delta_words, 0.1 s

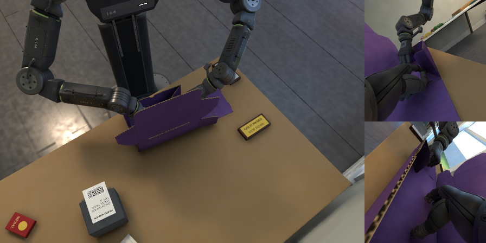R -105 1024 522, 4 98 -21, 99 -2 12, 70, tips 12 -3 104, 17 80 105, 3 80 105, -11 81 102, -23 81 90. L 30 1038 640, -31 95 -2, 80 27 54, 0, tips 27 -66 80, 25 -91 102, 4 -34 53, -9 -31 49, -19 -32 45. Base. Camera 1038, 1 88 47, 100 -1 0

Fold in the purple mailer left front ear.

R left 1 down 10 near 1 tipleft 1 close 15t501508501i501496500m500499500r500499500l500501499 L right 17 up 3 away 3 tipnear 1 ccw 11 tipright 4 open 1t501500500i500501500m500500500r500500500l500500500 B500500500
